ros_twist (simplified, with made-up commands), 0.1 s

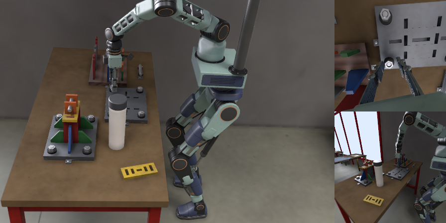R 495 0 801, 0 0 -100, -21 98 1, 44. Base. Camera 457 1716 1839, -12 -82 -56, -99 8 10

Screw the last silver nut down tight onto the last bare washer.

twist: {linear: {x: 0.001, y: -0.001, z: 0.004}, angular: {x: -0.02, y: -0.06, z: 1.92}}
gripper: {position: 0.044}
cmd_vel: {linear: {x: 0.000, y: 0.000}, angular: {z: 0.00}}
